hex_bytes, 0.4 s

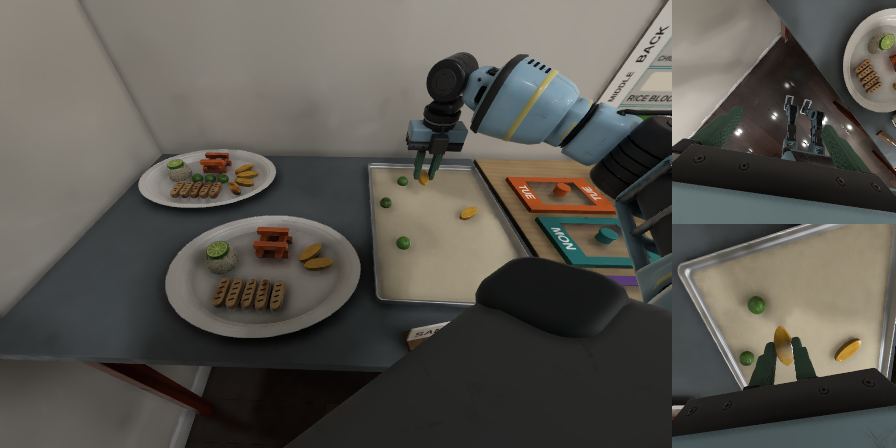R 211 351 516, 0 100 1, 100 0 -7, 23. L -353 114 2, 1 100 0, 85 0 53, 110. Base. Head -32 45. Camera 424, 0 71 70, 100 0 0

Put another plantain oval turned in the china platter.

4664F27F18067EE5BECF2800800800800800800000800800800800800
